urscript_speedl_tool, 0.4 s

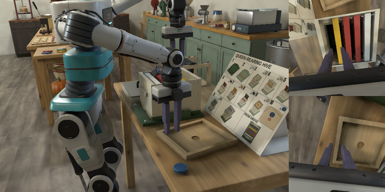R 80 456 867, 0 100 0, 90 0 44, 30. L 137 304 1209, 0 100 0, -96 0 -27, 27. Base. Camera 529, -1 35 94, 100 4 0

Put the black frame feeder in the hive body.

speedl(in_tool([0.000, 0.000, 0.000, 0.00, 0.00, 0.00]), a=5) # right
rq_move(195) # right
speedl(in_tool([-0.180, -0.105, -0.050, 0.00, 0.00, 0.00]), a=5) # left
rq_move(202) # left
set_base([0.000, 0.000, 0.000])
